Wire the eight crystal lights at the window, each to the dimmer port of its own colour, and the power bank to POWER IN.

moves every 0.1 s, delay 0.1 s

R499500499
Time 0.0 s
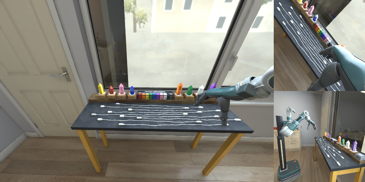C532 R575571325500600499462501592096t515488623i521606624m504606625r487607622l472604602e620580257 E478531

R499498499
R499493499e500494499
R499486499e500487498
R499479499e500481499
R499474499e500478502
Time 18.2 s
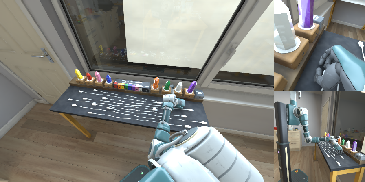C549 R585674369506588546598502483001t517535606i518559608m506543574r490541566l479539560e528639272 E465548

R499499492
R499497493
R499491495
R499486497500499499500
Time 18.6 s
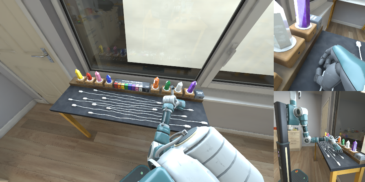C549 R585673367506588546598502483001t517535606i518559608m506543574r490541566l479539560e527639270 E465548

R500486499496495497500
R500490500491490495500
R500493500489486493500
R499493500489485493500
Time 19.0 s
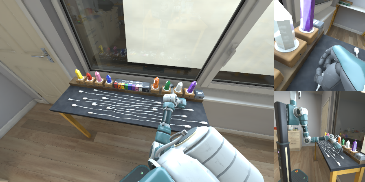C549 R585669367507592538600495495001t517535606i518559608m506543574r490541566l479539560e530639270 E465548

R498494499488485493500e525501496
R498494499488486493500e534500495
R498495499489486492500e538498494
R497496499489486493500e537496495
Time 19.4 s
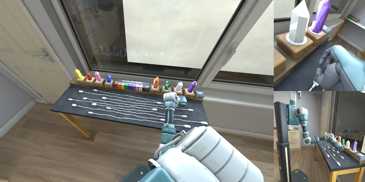C549 R584667366510596525598486516001t517535606i518559608m506543574r490541566l479539560e542639268 E465548

R496496498489485493500e536495497
R496497498488485493500e529495498
R496498497488486493500e521496500
R496498498489486494500
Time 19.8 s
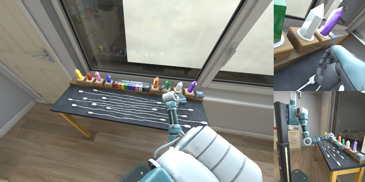C549 R583666366516598511590481539001t517535606i518559608m506543574r490541566l479539560e553638267 E465548

R496498498489486494500
R495498498489486493500
R496499498488486493500
R496499497488485493500
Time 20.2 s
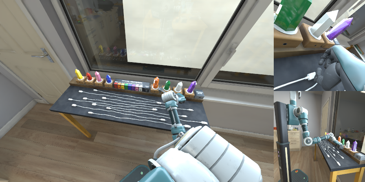C549 R582666365524597500579481559001t517535606i518559608m506543574r490541566l479539560e558636267 E465548

R496499498489486493500
R495500497489486493500
R496500498489486493500
R496500498488485493500
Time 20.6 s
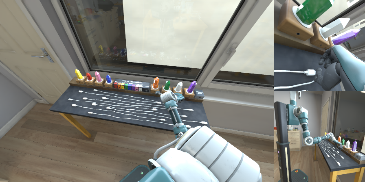C549 R581666364534593490563484576001t517535606i518559608m506543574r490541566l479539560e564634267 E465548

R496501498489485493500
R497502498489486493500
R497502498489486493500
R498502499489486493500e516491506
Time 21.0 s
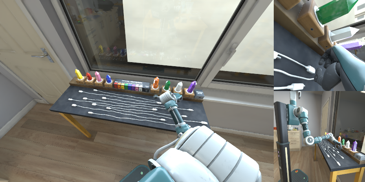C549 R580666363546587484545492589001t517535606i518559608m506543574r490541566l479539560e569632268 E465548

R498503499489487494500
R499503499491489495500
R499502499495493497500
R499501499
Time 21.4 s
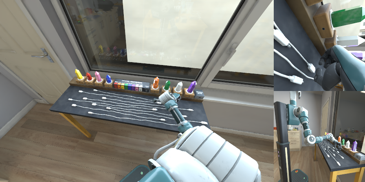C549 R580667363555582482531501595001t517535606i518559608m506543574r490541566l479539560e573629270 E465548

hold
R500499499500500500500
R500499499
Re492504499
R499499499e477512495
Re464518494
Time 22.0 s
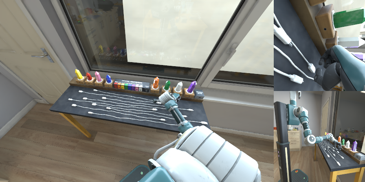C549 R580667363555582482530501595001t517535606i518559608m506543574r490541566l479539560e570631269 E465548

R499498499e458518494
Re456516497
R500498500e455513499
R500499500500500499500e455510501
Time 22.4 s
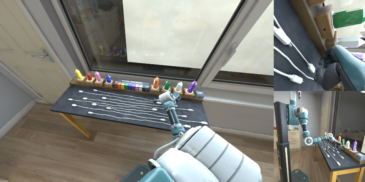C549 R580667363554582481530501595001t517535606i518559608m506543574r490541566l479539560e553638267 E465548

R500499499e466505502
hold
hold
hold
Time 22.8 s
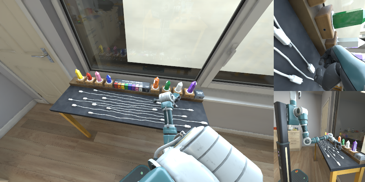C549 R580667363555582481530502595001t517535606i518559608m506543574r490541566l479539560e544639267 E465548

R500500499t500495500i499505500
R499502498t500493501i499507500e505500499
R498504497e509500497
R498505496t500497500e512499496
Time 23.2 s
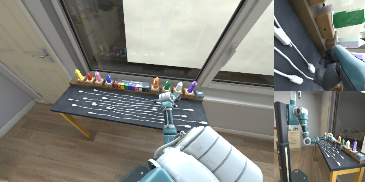C549 R580668363555581481530501595010t517529607i518565608m506543574r490541566l479539560e546639266 E465548

R498504496501500500500e511498496
R499504496e511498497
R498505497e511499497
R499505497500499499500e511498499
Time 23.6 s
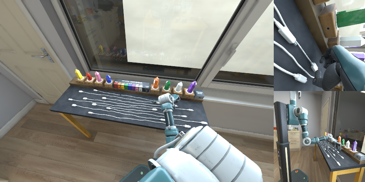C549 R579670362555581482530501595011t517528606i517566608m506543574r490541566l479539560e550639265 E465548

R499505498e509498499
R499505498e505499499
R499506498
R499506498
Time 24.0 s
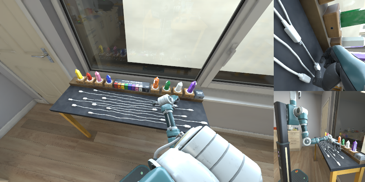C549 R579672362556581482529500596011t517528606i517566608m506543574r490541566l479539560e552638264 E465548

R500505499
R500505499
R500505499
R500499499
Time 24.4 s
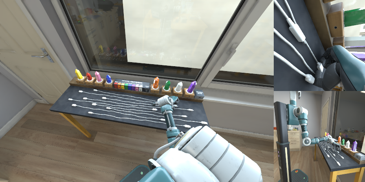C549 R579674362556581483529500596011t517528606i517566607m506543574r490541566l479539560e552638264 E465548

hold
hold
Rt501499500
hold
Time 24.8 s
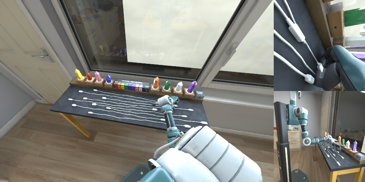C549 R579674362556581482529501596012t517528606i517566607m506543574r490541566l479539560e552638264 E465548

hold
hold
R499500499t501503500i500497500
R499501499t501505500i501495500
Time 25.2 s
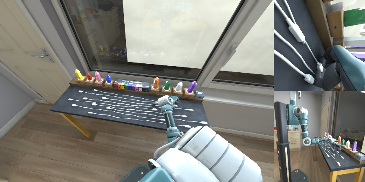C549 R579674362556581482529501596011t517528606i517565608m506543574r490541566l479539560e552638264 E465548

hold
Rt500503500i500495500
Rt500502500i500495500
Rt501501499i501497499
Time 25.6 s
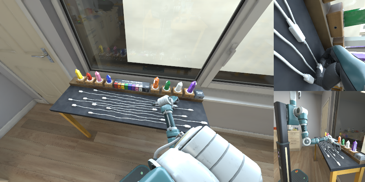C549 R579674362556581483529500596006t517532606i518561608m506543574r490541566l479539560e552638264 E465548

Rt502512494i503488493m500500498r500500498l500500498
Rt503521488i504480487m500500497r500500497l501500497
Rt503523487i504478486m500500497r500500497
Rm500500497r500500497l501501497
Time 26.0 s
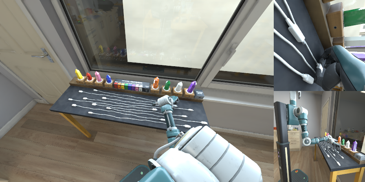C549 R579674362556581483529500596004t517533606i519560607m506543571r490540563l479539557e552638264 E465548

Rt503523486m500500497r500500497
R500496498t503524485i504477485m500500497r500500497l500500498
R501485498i505477484m500500497r500500497l500500498
R501476499500496500500t503523486i504478485m500500497l500500498
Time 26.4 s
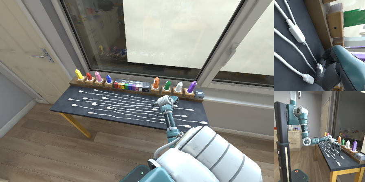C549 R579673362556581482529501596004t517533607i519560609m506543568r490540560l479540555e552638264 E465548

R500474498501489500500t502519489i503482488m500500497r500501497l500501498
R501476496501483500500t502514492i503485491m500500497l500501498
R503474496500480499500t502512494i502488493m500500497r500501498l500501498
R507474497500480499500t502513493i503487492m500501498
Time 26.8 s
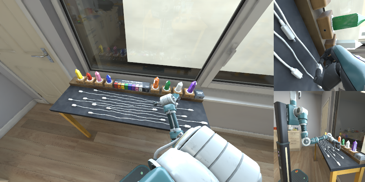C549 R579663362558581493513500599004t518532607i518560609m506543564r490541557l478541552e560636259 E465548

R511477497500480500500t501512493i503488493r499501499l500501499
R518483496500480500500t501513493i502487492m500502499
R523490495500480500500m500501500r499502499
R527496495501480500500
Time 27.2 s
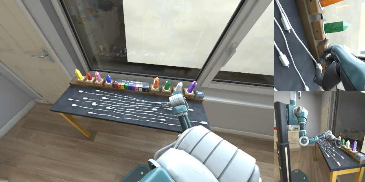C549 R586655361558580511481500598004t517533606i524559609m506545562r490542556l478542551e576629252 E465548

R529499495501480500500
R529500495500481500500
R529500495500481501500t503512494i496488493
R528501495500480501500
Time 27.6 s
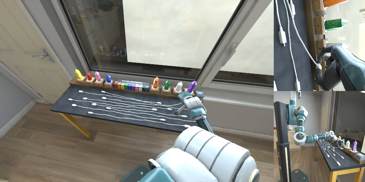C549 R596654361554580525458499591004t517533607i524559609m506545563r490543556l478542551e593615245 E465548

R529501495500480500500t503513493i498487492e541449494
R528500495500481500500t502512494i500488493e534451500
R526500496500483500500e528454505
R525500497500485500500e523459509
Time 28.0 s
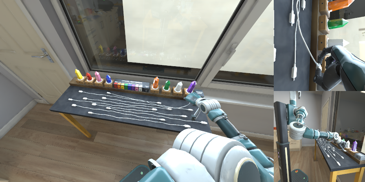C549 R606655360544580539435499576005t518533607i520560609m506545563r490543556l478542551e607596244 E465548

R524500497500485499500e513476509
R524500498500485499500e501501506
R521500499500483500500e490522507
R520501499500481500500e488527513
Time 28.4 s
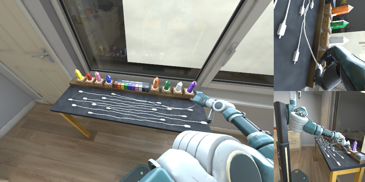C549 R616655360535580548420499560005t519532607i518560608m506545563r490543556l478542551e609593246 E465548

R519501500500479500500
R518501501499479500500t501514492i503486492
R516500503499480500500t500512494i502488494
R514501505500480499500
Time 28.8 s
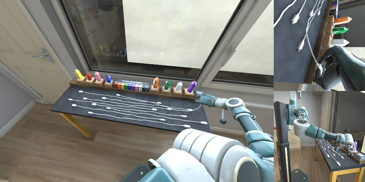C549 R624655361517580558405498532005t519532607i518560608m506545563r490543556l478542551e607598255 E465548

R510500508500485499500
R506500512500492499500
R502500510
R499500505499499500500
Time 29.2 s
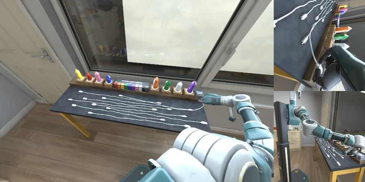C549 R627655365509579560402498518005t518532607i518560609m506545563r490543556l478542551e606597266 E465548

hold
hold
hold
hold
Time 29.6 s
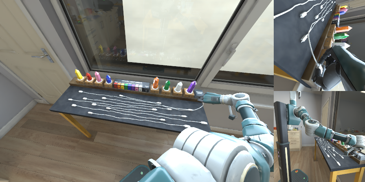C549 R627655365509580560402498518005t518532607i518560609m506545563r490543556l478542551e606596267 E465548

hold
R498500500
hold
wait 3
R498504502500498499500
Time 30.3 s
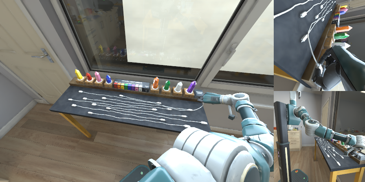C549 R627655365509580560402498518005t518532607i518560609m506545563r490543556l478542551e606597267 E465548

R497509504499496499500
R497511505498494499500
R497509504498495499500t500512494i503487493
R498505502499497499500
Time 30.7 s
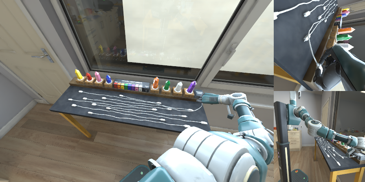C549 R626660367506581559401499511005t518533607i519560609m506545563r490543556l478542551e605597273 E465548

hold
hold
hold
hold
R498499499503503502500
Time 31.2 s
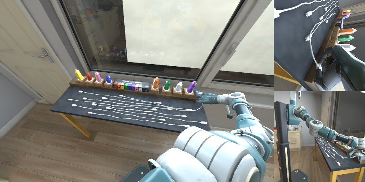C549 R626660367506581559401500511005t517533607i521559609m506545563r490543556l478542551e604597274 E465548

R498498499505506503500
R499498499506507504500
R499497500505505503500
R499499501
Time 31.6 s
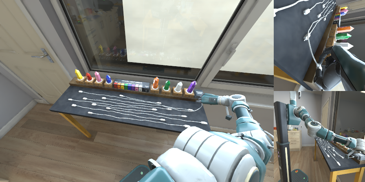C549 R626659368507577564402494518005t517533607i521559609m506545563r490543556l478542551e603600271 E465548

R499499502
R499499503
R499499503
R498499502
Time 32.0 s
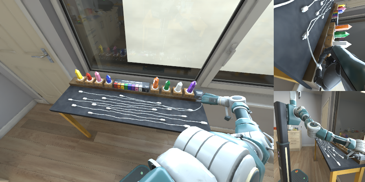C549 R627659369507576564402493519005t517533607i521559609m506545563r490543556l478542551e603600272 E465548

R498499502
R499499502
R499499502
hold
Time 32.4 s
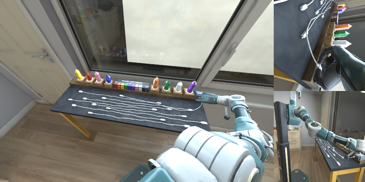C549 R627659370507576564402493518005t517533607i521559609m506545563r490543556l478542551e603600273 E465548

hold
hold
hold
R499499501t503513494i500487492
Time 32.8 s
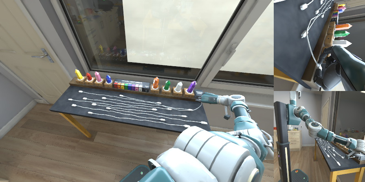C549 R627659370507576564402493519005t517533607i521559609m506545563r490543556l478542551e603600273 E465548

R499499502500499500500t503514493i500486491
R498498503500497500500t502515492i500484490
R498498504500497500500t502518490i500482488
R499498504500497500500t503521488i502480486
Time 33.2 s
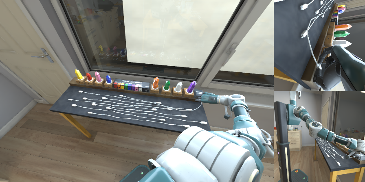C549 R626659371505576564401493516005t518533607i520560609m506545563r490543556l478542551e603599276 E465548

R499499505500497500500t503524485i504477483
R499499506500497499500t503526483i505475481
R499498507501497499500t503529480i506474478
hold
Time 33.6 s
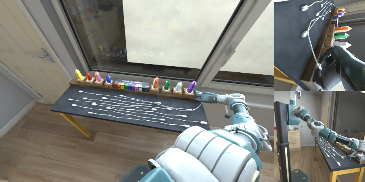C549 R627659372503576564401493512005t520533607i518560608m506545563r490543556l478542551e602598281 E465548

R499500504500499500500i506474479
hold
R498498502
hold
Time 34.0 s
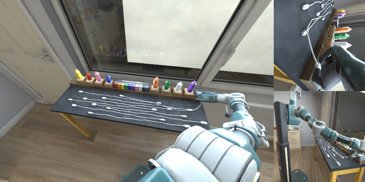C549 R627659373502576565401493510005t520533607i518560608m506545563r490543556l478542551e602598282 E465548

hold
R498499501t501523485i505479485
R498499500t500508496i501492496
R498499499t500499500i500501500
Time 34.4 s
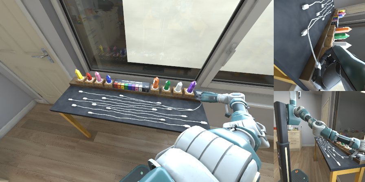C549 R627659372502576565401493510005t520532607i518560608m506545563r490543556l478542551e602598282 E465548

R498499498
R497500494499501500500t500498500i500502500
R497501491498502499500t500497500i500502500
R497502488497502499500t499494501i499506500m500499502r500499501l500499501e504499486
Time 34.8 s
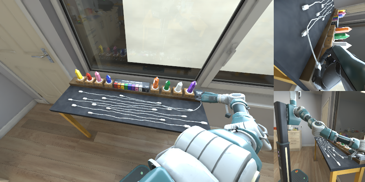C549 R626660370503577564401494512008t520530607i518562608m506545563r490543556l478542551e602598278 E465548

R496501488497503499500t498496500m500499506r500499502e505499486
R496501488497503498500t498499499i500503499r500498506l500499504
R497501490497503498500m500500506r500499504l501497505
R497500493t499501499m500500506r500499506l501499506
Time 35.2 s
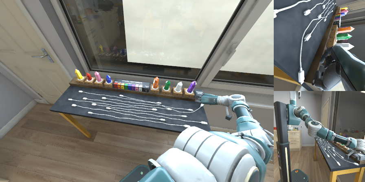C549 R626661366507580560401497516013t518527607i518566607m506544570r490541561l478539555e605598271 E465548

Rr500499505
Rm500500503l500501503
R499499500
Rr500500501l501500501
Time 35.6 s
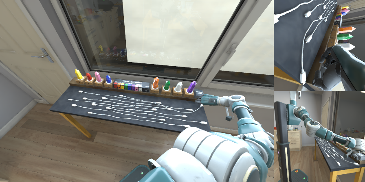C549 R626661365507580560401497516013t518527606i518567607m506544574r490540565l478540559e605598270 E465548

hold
R498495497t500502500i500499500
R497486493t500507498i500494498m500500498r500500498l500500499
R496479485t500502499i500498499m500499500r501500500l500499500
